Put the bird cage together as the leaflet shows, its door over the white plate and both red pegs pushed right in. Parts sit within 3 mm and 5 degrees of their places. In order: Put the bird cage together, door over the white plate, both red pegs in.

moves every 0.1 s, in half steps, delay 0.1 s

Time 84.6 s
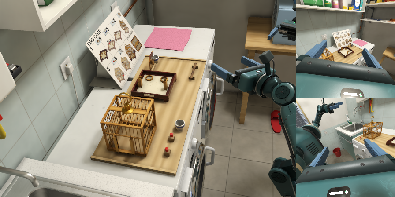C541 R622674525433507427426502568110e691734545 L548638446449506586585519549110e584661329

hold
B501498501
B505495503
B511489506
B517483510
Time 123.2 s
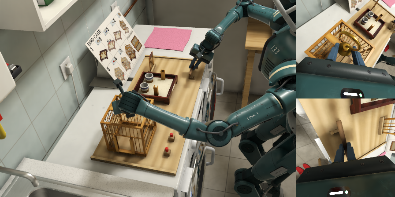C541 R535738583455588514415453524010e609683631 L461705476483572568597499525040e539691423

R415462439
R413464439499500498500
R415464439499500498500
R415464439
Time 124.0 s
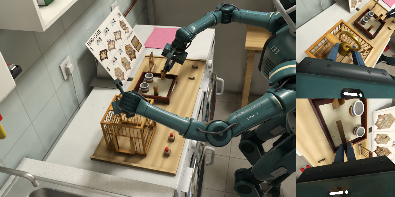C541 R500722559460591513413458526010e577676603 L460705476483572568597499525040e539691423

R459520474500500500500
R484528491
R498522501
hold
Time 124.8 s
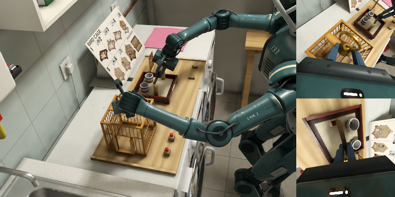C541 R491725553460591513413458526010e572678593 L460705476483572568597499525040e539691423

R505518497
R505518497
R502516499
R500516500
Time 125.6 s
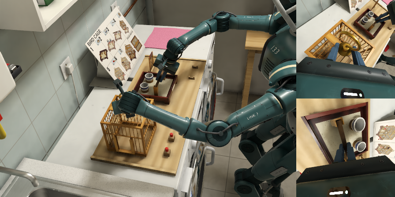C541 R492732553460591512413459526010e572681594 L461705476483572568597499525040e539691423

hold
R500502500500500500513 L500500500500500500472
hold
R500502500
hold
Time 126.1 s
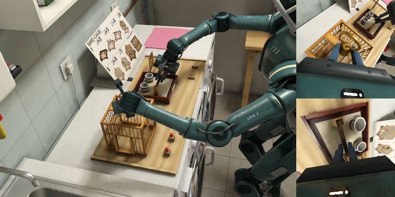C541 R492732553460591513413458525021e572681594 L461705476483572568597499525030e539691423

hold
hold
R502494499 L500494500
R509482498 L500480500
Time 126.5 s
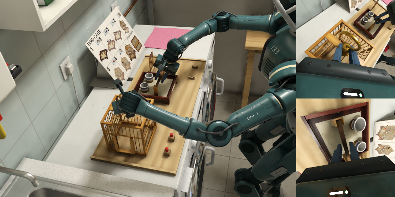C541 R492732553460591512413458526023e572681594 L461705476483572568597499525021e539691423

R524468496496500501500 L502460507500496500500
R547458494489502501500 L504444516500492500500
R571464497481506501500 L510438530500484500500
R589482500472508503500 L514440547500474500500
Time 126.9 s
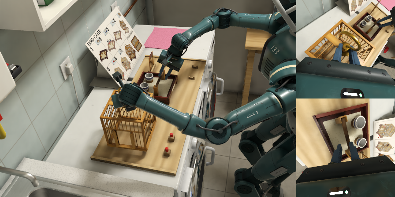C541 R499725552459591508413459528023e574679598 L461696478481572567596499529021e538688424

R603498504466510503500 L516450561500466500500
R607500505463512504500 L519460567502462501500
R603500504464510502500e577522580 L521468568502462499500e494506515
R597500502466510503500e578520569 L521472568501462498500
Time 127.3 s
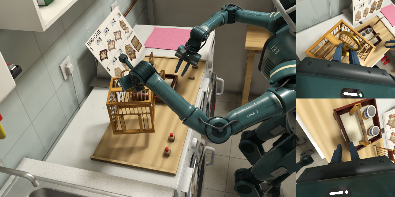C541 R520724552456589490417464544023e587682615 L464687490464571560586500552021e538687423

R581500502470508502500 L520476570501464498500
R558500502479506500500 L522476570500464500500
R533502501488504499500 L522480570500462500500
L520480570500462500500
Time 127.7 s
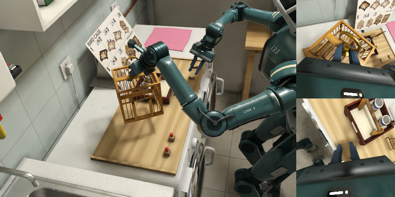C541 R535724552454585476421472554023e601686627 L469681505450571548569499572021e535687430

L520482570501462498500
R500500500 L522480570501462498500
L524480571500462500500
L524482569500462500500
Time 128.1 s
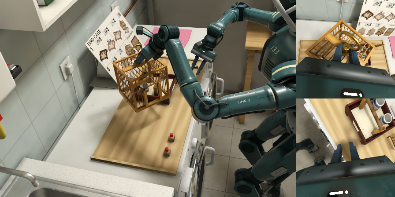C541 R536724552454585476421473554023e603686627 L474677519438572533546499589021e532682443

L524484569500462500500
L524484571500462500500
L526486572500462500500e510444584
L526488570500462500500e517430580
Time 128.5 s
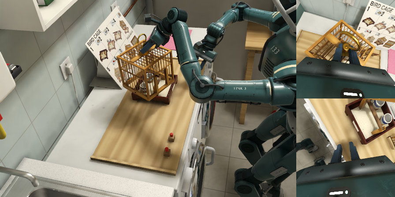C541 R536724552454585476421473554023e603686627 L479674534432572515520499598021e532675461

L524492569500462500500e527432589
L526498572501462498500e539440600
L525512565500464500500e542458595
L522526554502468501500e539482584
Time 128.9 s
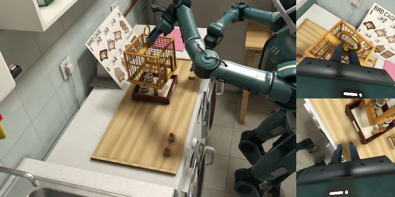C541 R536724552454585476421473554023e603687627 L484673547430572498496499600021e537661480

L515538537502476501500e530494562
L507538519500486500500e516502531
L503526505
hold
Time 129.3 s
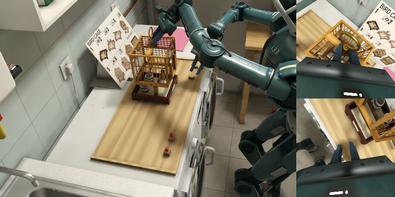C541 R536724552454585476421473554023e603687628 L487680555431571485477499597021e544659492

L501502498500500500500
hold
hold
L494498500498498501500
L489500501496498505500
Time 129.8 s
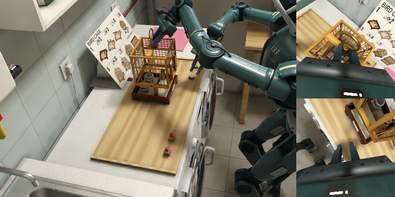C541 R536724552454585476421473554023e603687627 L488681555432571485478499597021e544660492

L493512502
L498526501
L500534500
L500534500
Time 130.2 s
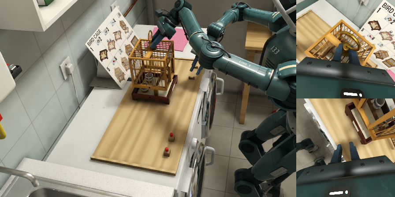C541 R536724552454585476421473554023e603687628 L486684555430569483477500597021e544661493

L501528498
L501522498
L500512500
L502504501
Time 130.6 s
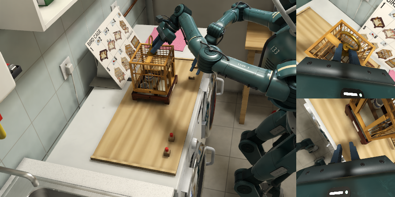C541 R536724552454585476421473554023e603687628 L486690555430570484477500597021e543664492

L502500501
hold
hold
L502502501
L502506501
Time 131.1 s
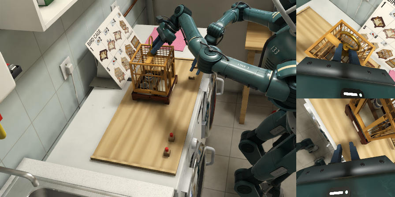C541 R536724552454585476421473554023e603687628 L486691555430570484477500597021e543665492

L500510500498500501500
L500512500
L502512501
L500512500
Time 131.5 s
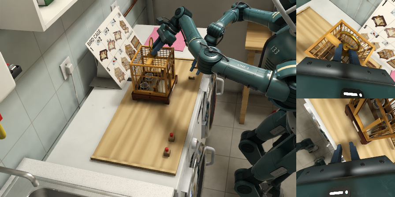C541 R536724552454585476421473554023e603687627 L486693555429569483477501597021e542666492

L500516500
L501498498
L499498496
hold
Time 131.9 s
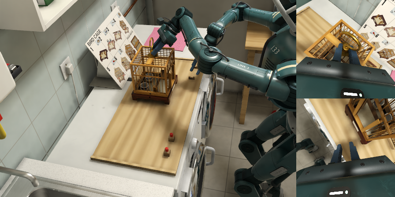C541 R536724552454585476421473554023e603687628 L487693555429569483477501597021e543666492

hold
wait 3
L499498504500502500500
L498500506
L499502504
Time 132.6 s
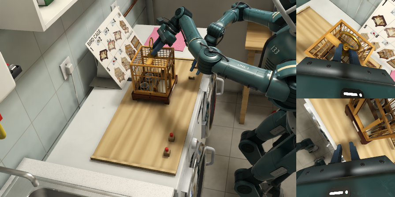C541 R536724552454585476421473554023e603687627 L486693555430569483477500597021e542666492

L500506500
L499510498502500499500
L499514496
L500500500500500500500
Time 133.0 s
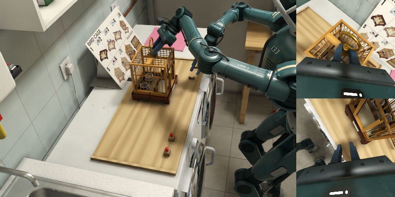C541 R536724552454585476421472554023e603687628 L486693556429569484478500598021e543666492

L498500499501500498500
hold
hold
hold
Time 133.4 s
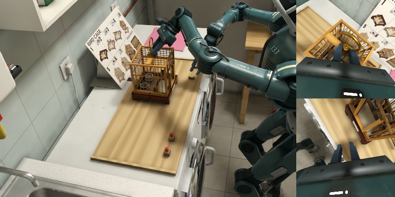C541 R536724552454585476421473554023e603687628 L486693556429569484478500598021e542666492

hold
L499498502
L499496502502500499500
hold
L500496500
